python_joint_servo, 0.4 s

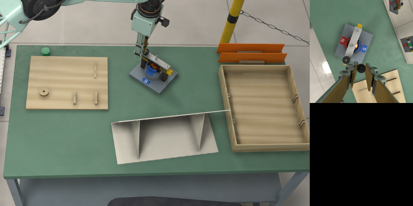R joints -1 58 60 0 66 -124, 1018 24 176, -7 0 -100, -81 -58 5, 25. Torso joints 155. Base. Camera 249 -1007 1740, 37 42 -83, 84 -53 10
arm.servo_j([-0.023, 1.008, 1.045, 0.002, 1.155, -2.167])
arm.gripper.move(0.025)
torso.move(0.155)
base.move(0.000, 0.000, 0.000)

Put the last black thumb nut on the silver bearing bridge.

arm.servo_j([0.038, 1.127, 0.740, -0.003, 1.284, -2.800])
arm.gripper.move(0.014)
